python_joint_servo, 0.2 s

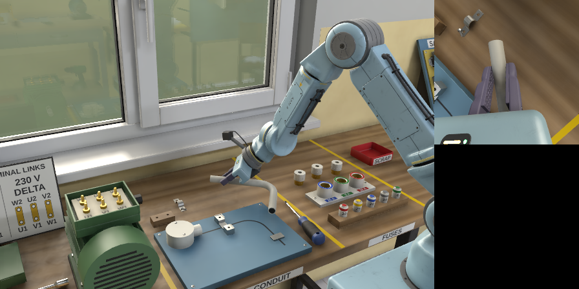R joints -15 39 2 116 113 31 22, 584 240 66, 45 56 -70, 78 -62 0, 18. Torso joints 454. Base. Camera -311 760 651, 80 -43 -42, -47 -88 1
arm.servo_j([-0.266, 0.681, 0.038, 2.020, 1.968, 0.541, 0.383])
arm.gripper.move(0.018)
torso.move(0.454)
base.move(0.000, 0.000, 0.000)

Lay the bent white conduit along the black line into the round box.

arm.servo_j([-0.249, 0.667, 0.121, 2.068, 1.792, 0.581, 0.352])
arm.gripper.move(0.000)
